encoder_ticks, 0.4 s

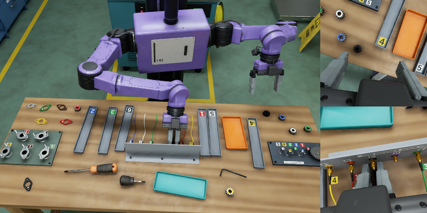R joints 102 27 81 107 -88 -103 123, 560 -59 37, 62 -13 -77, -16 -99 4, 15. L joints 104 86 108 128 -42 -122 84, 419 331 154, 37 0 -93, 0 -100 0, 94. Torso joints 566. Base. Camera 1093 -172 950, -62 7 -78, 12 99 0
3209,2354,2964,3266,1043,877,3449,15,3229,3024,3279,3505,1566,664,3009,94,566,0,0,2048

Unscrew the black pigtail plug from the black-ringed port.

2971,2662,3095,3450,551,1474,3564,15,3227,3024,3281,3504,1566,664,3009,94,565,0,0,2048
